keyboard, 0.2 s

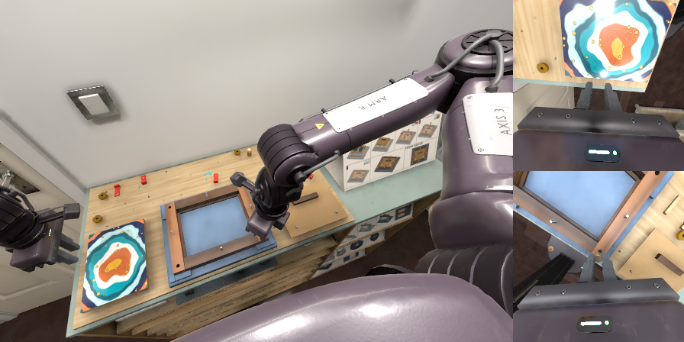R 15 519 231, -12 99 7, 50 0 87, 12. L -443 527 167, 0 100 0, 35 0 -94, 22. Base. Camera 632, 0 78 62, 100 0 0

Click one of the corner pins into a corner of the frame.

R> f5 s2 x12
